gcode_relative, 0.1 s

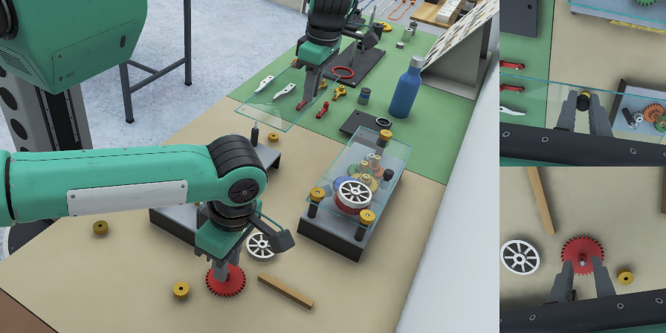R 641 -222 41, 0 0 -100, 1 -100 0, 26. L 578 184 150, 0 0 -100, 0 -100 0, 17. Base. Camera 843 -570 605, -35 67 -65, 85 52 9

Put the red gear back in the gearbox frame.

T1 G91 G1 X0.0 Y0.0 Z-4.9
T2 G91 G1 X0.0 Y0.0 Z0.0 A0.0 B0.0 C0.0 S0.2
